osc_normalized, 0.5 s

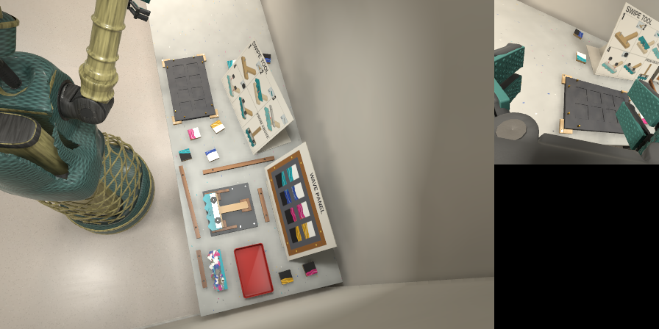R 567 -346 273, 3 -90 -44, -96 -14 22, 112. Base. Camera -569 -778 1601, 33 -4 -94, 9 -99 7

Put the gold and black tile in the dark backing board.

[-0.003, -0.004, 0.002, 0.000, 0.000, 0.000, -1.00, -0.004, 0.000, -0.271]
